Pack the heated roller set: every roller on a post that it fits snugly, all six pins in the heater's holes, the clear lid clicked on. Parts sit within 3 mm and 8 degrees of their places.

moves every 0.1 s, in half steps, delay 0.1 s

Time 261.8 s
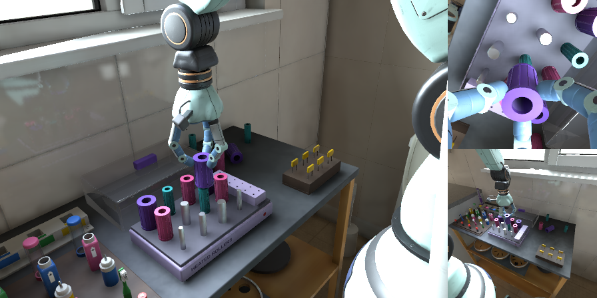C528 R482585400500600501427499569031t500476645i521511645m480512645e530456370

R455514465
R477524482
R493518495
R499508498
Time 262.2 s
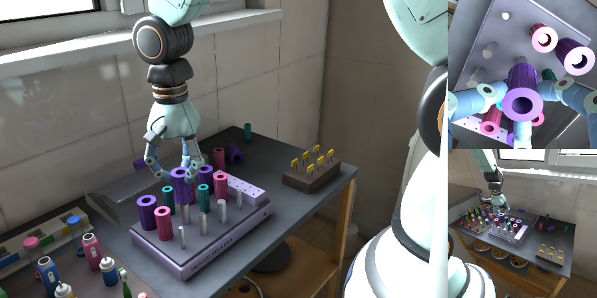C528 R475589395500600500427500569031t500476645i521511645m480512645e525459369

hold
hold
R501506502
R501514502499500498500
R500520500
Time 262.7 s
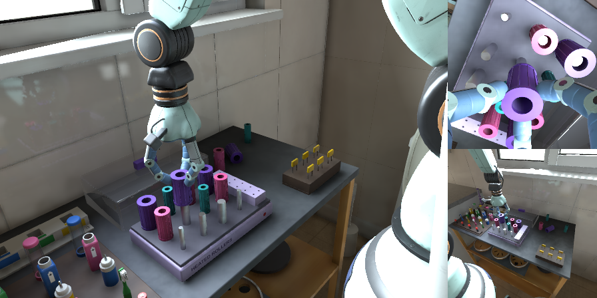C528 R475590395499600500427499569031t500476645i521511645m480512645e524460370

R500526500
R500538500
R500548500t500510496i487494494m512492494
R500544500t500503499i496498499m504497499
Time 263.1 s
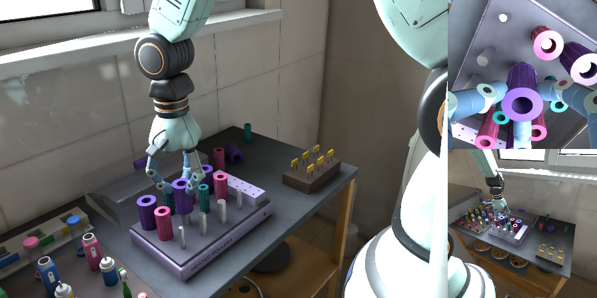C528 R475597395500600499427500569031t500476645i521511645m480512645e519464373

R500534500t500499500i501500500m499501500
R501518502t500497500i502501500m498501500
Rt500498500
hold
